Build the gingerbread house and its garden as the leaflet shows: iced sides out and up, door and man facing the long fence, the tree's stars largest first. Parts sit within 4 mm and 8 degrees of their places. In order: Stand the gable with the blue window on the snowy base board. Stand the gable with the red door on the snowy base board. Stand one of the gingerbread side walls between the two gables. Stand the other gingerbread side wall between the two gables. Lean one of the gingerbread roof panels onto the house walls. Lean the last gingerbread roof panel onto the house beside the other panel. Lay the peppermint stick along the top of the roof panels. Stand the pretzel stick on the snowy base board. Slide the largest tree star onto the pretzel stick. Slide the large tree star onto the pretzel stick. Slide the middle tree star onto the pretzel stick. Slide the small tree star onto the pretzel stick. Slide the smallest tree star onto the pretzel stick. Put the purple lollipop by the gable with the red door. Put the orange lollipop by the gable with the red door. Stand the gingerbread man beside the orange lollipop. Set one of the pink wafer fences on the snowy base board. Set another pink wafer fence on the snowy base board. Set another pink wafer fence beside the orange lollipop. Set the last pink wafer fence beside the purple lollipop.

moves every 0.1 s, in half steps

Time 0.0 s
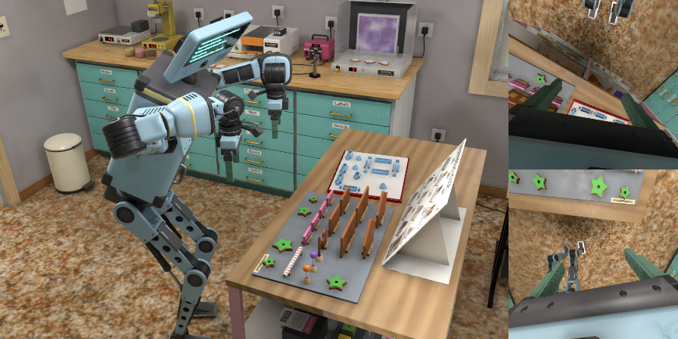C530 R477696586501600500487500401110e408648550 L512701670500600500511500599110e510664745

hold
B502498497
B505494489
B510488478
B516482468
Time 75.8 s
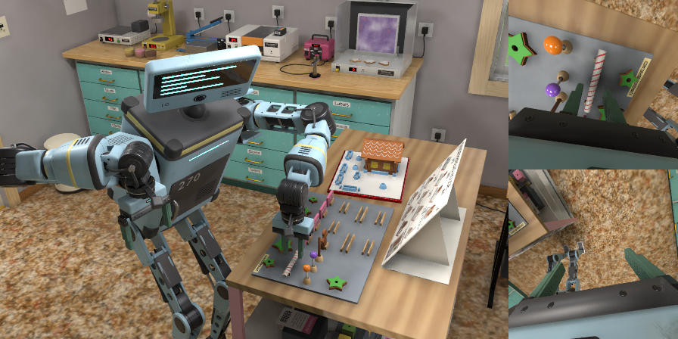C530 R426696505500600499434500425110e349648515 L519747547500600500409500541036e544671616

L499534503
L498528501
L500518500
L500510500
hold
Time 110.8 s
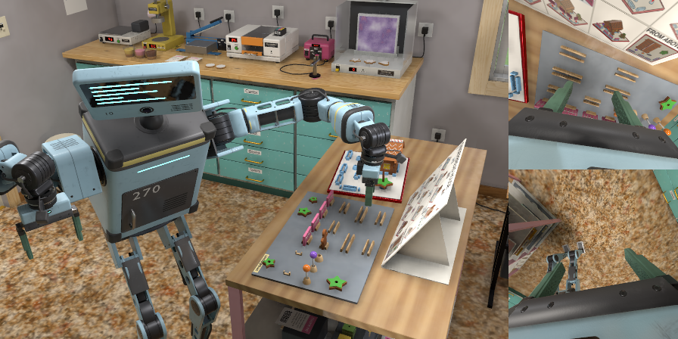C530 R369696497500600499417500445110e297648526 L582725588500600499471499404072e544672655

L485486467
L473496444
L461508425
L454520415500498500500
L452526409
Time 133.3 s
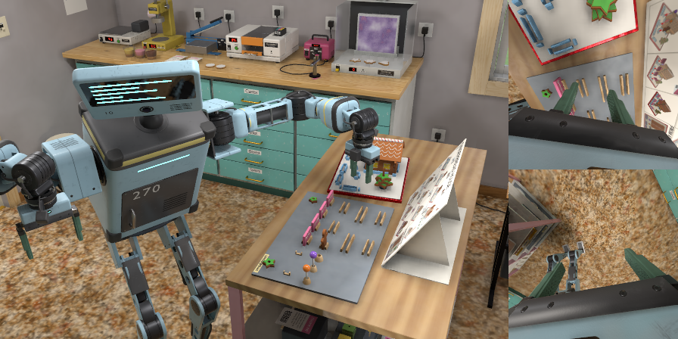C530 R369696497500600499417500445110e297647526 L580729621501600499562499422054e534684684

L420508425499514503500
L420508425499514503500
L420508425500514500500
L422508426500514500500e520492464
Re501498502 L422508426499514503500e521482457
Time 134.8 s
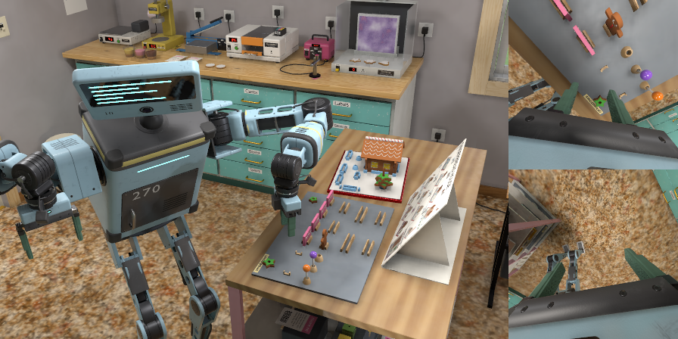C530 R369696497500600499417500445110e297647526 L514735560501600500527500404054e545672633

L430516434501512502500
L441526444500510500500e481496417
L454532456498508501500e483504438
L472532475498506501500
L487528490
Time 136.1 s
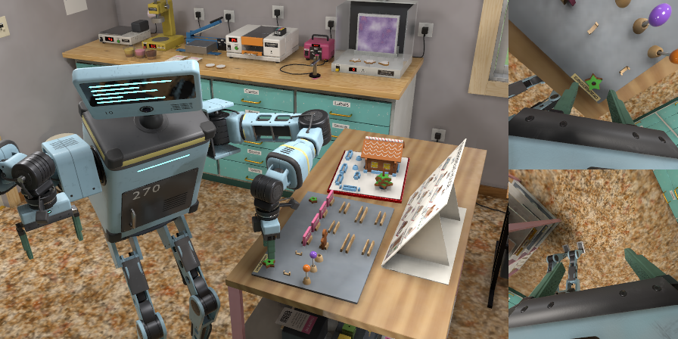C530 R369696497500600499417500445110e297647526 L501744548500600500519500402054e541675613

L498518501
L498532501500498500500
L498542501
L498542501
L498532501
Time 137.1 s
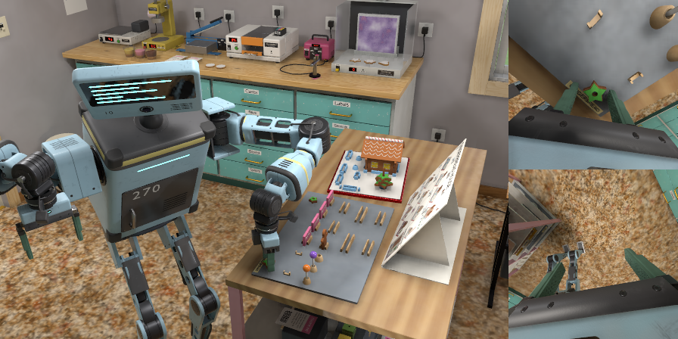C530 R369696497500600499417500445110e297647526 L501756548501600500520499402054e540681611

L500500500500500500460
L500500500500500500460
L500500500500500500463
hold
hold
L500492500
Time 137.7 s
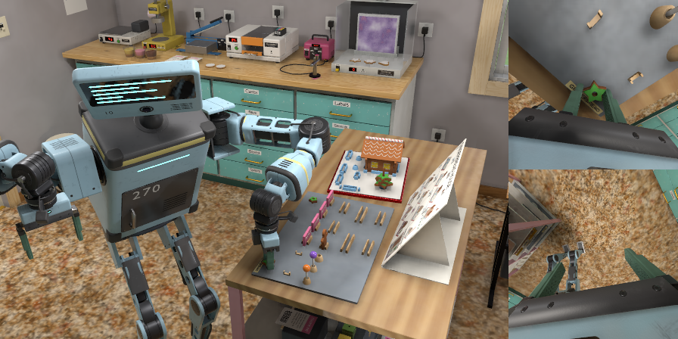C530 R369696497500600499417500445110e297647526 L501755548501600500520500402037e540681611

L500482500
L504470505
L512462513500502500500e506476521
L529456529500508500500e511470543
L548454548500512500500e516476571
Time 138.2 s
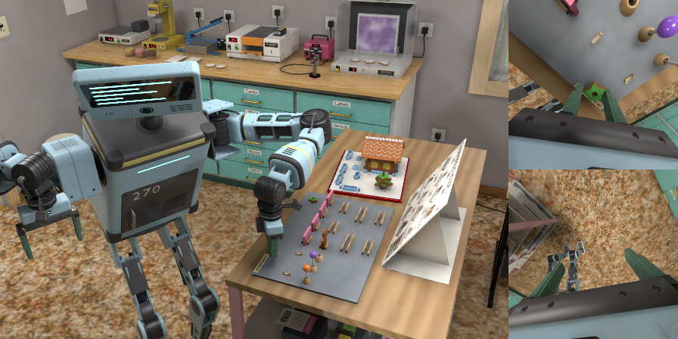C530 R368696497500600499417500445110e297648526 L505746553501600499516499401037e542676616

Re499500498 L562460563500514500500e518490592
L571476573502514499500e517498601
L572484576502516499500
L573480574500516500500
L574484576502516499500
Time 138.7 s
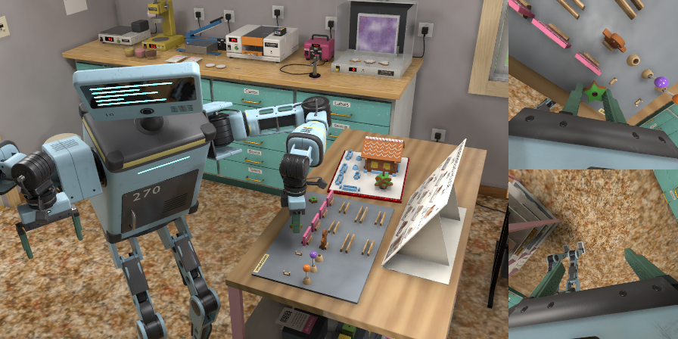C530 R369696497500600499417500445110e297648526 L525739573500600499501499400037e545676644

L574488576502516499500
L573488574502516499500e482512589
L573486574502516499500e480510584
L573486574502516499500
L572490576500516500500
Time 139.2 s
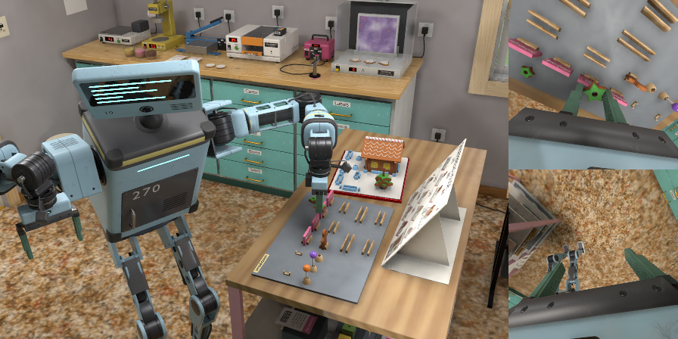C530 R369696497500600499416500445110e297647526 L545736594500600500486500401037e541680669

L574486576500516500500
L574486576502516499500
L573486574502516499500
L573488574502518499500
L574486576502518499500
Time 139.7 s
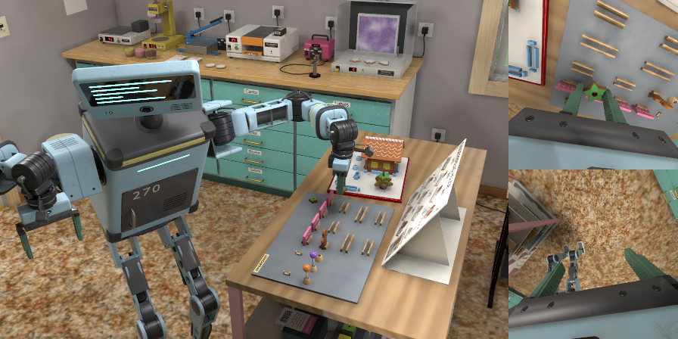C530 R369696497500600499417500445110e297647526 L566732615500600500470500405037e534685683

L572486576502516499500
L571488574500516500500e486512519
L573488574500516500500e491510510
L574486576502516499500e495504504
L574484576502516499500
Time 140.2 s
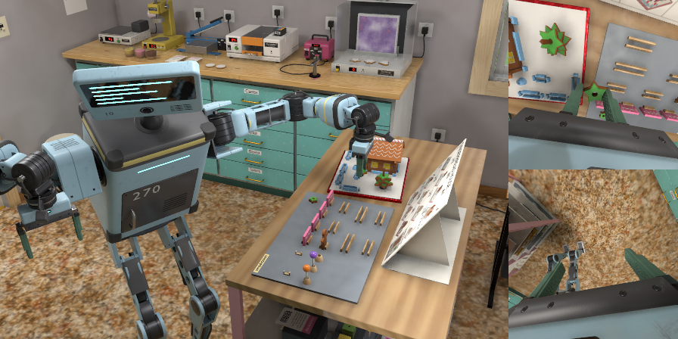C530 R369696497500600499417500445110e297648526 L586728636499600500456499410037e531687688

L573488572502516499500
L569490569501516497500
L559492560501514497500
L548500549502512499500
L534508531
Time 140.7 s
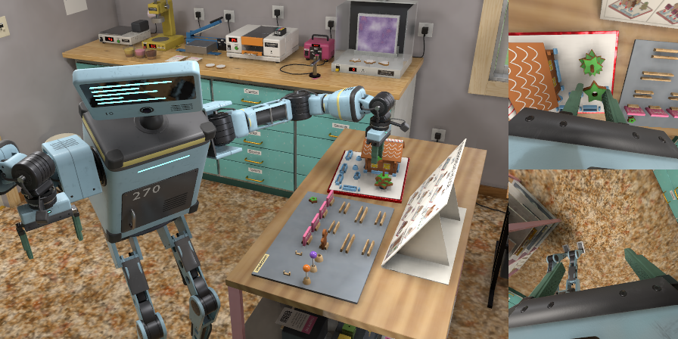C530 R369696497500600499417500445110e297648526 L602727653499600500445499417037e533685685

L519514516499504498500
L509512507
L503506501
L499502498
hold
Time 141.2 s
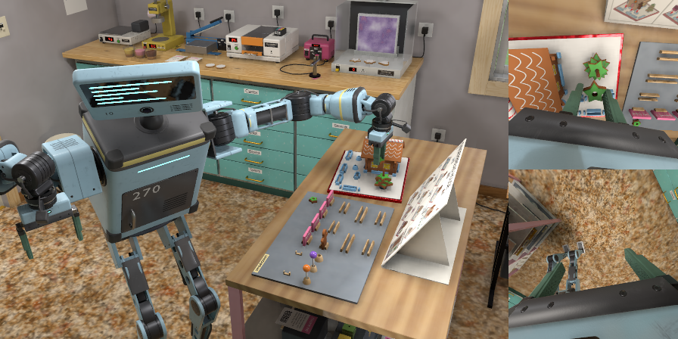C530 R369696497500600499417500445110e297648526 L604729654500600499444500417037e533685684

hold
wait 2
L509502494
L516504487500498500500
L519508484500496500500
L520514485500496500500
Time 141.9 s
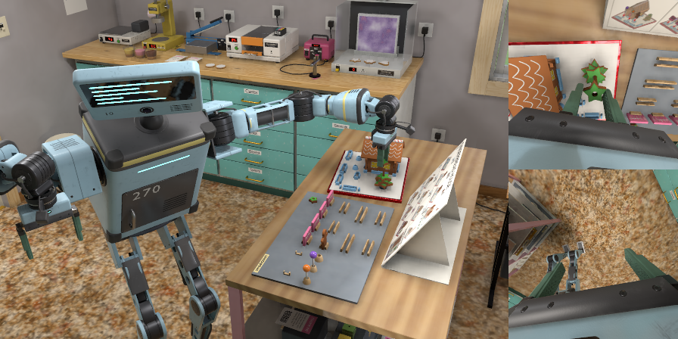C530 R369696497500600499417500445110e297648526 L607730651500600499445499416037e535684681

L511518491
L505520496
L503524501
L503528501
L503532501
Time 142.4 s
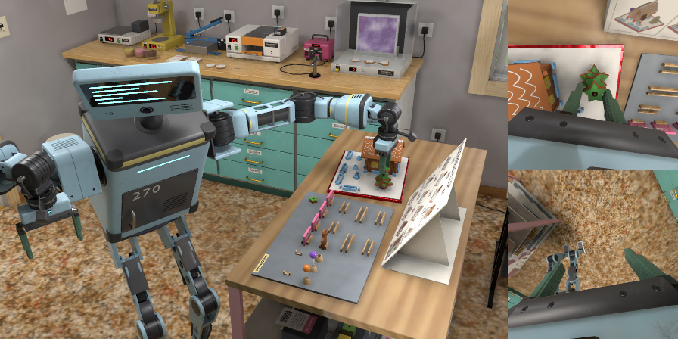C530 R369696497500600499417500445110e297648526 L608737650500600499446499416037e537684679

L503532501
L501522502
L500512500
hold
hold
hold
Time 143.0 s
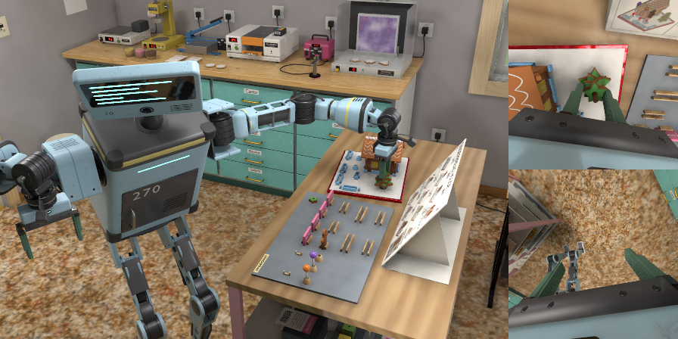C530 R369696497500600499417500445110e297648526 L609741650500600499446499416037e537685678

L500500500500500500514
L500500500500500500513
hold
hold
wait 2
L500488500
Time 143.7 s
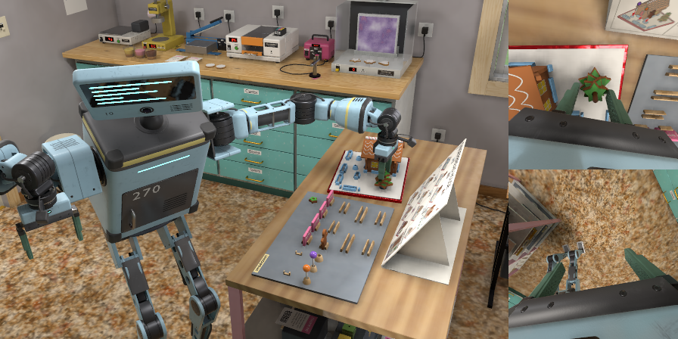C530 R369696497500600499417500445110e297648526 L609741650500600499446499416050e537685678

L500476500
L500460500
L495448498500500500497
L471452492500498500500
L444466484500494500500
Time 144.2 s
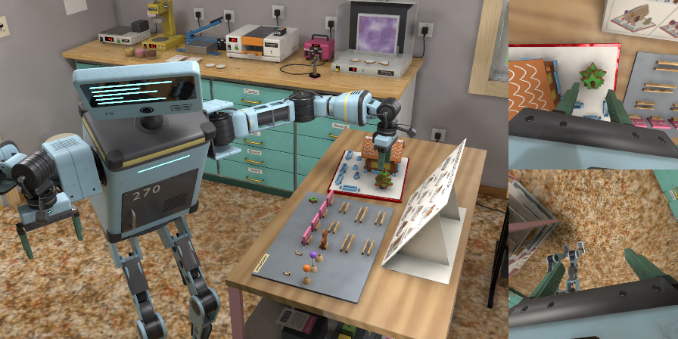C530 R369696497500600499417500445110e297648526 L606731650501600499446499416050e536684681

L421488481500492500500
L408508477501492502500
L403518475499492503500
Re500500500 L403520475499490503500e462520546
L403520475499490503500e466520538
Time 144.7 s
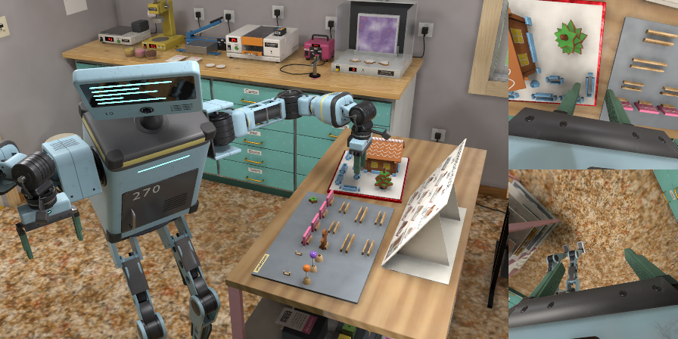C530 R369696497500600499417500445110e297648526 L582732644501600500453500412047e525688695

L402520473499492503500e467512535
L401520475499492503500e469508530
L403520475499492503500e470510527
L408522475499492503500e476510521
L413520477501492502500e481508516
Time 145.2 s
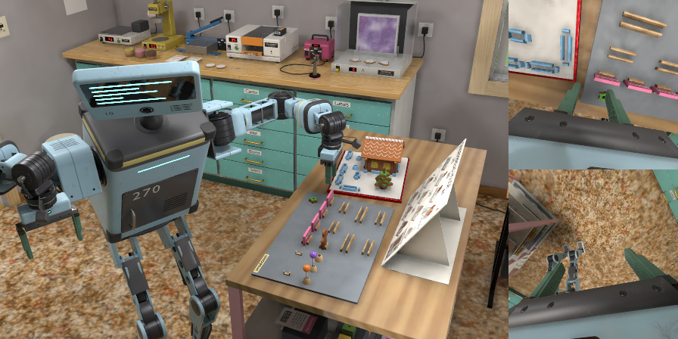C530 R369696497500600499417500445110e297648526 L556737637501600500460500408047e517691703

L425522481501492502500
L442522485499494503500
L461524490
L479522496
L492514497
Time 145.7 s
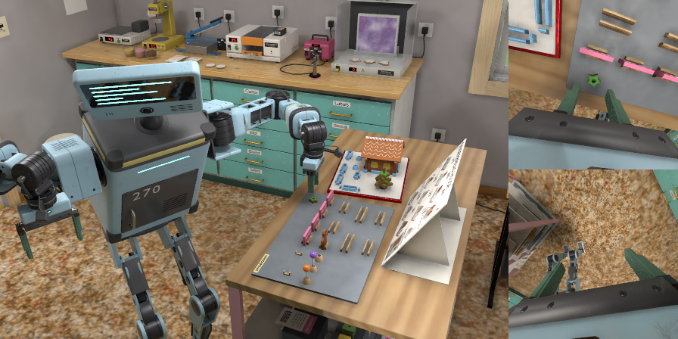C530 R369696497500600499417500445110e297648526 L542743634500600500464500407047e514691705

L499506498
hold
hold
hold
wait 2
L500510500
